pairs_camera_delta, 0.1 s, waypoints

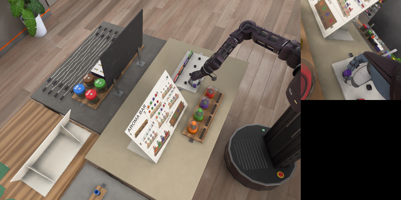R 290 -100 1438, 7 55 83, -100 5 5, 23, tips 12 22 104, 19 58 106, 5 58 105, -8 34 55, -18 33 50. Base. Camera 1201, -8 -54 -83

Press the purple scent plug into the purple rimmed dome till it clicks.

position x=+0 y=+0 z=+0 grip=+5 thumb thumb_x=+0 thumb_y=-5 thumb_z=+1 index index_x=+0 index_y=+1 index_z=+0 middle middle_x=+0 middle_y=+1 middle_z=+0 ring ring_x=+1 ring_y=+0 ring_z=+0 little little_x=+0 little_y=+0 little_z=+1 | base forward=+0 left=-1 turn_left=+0.0
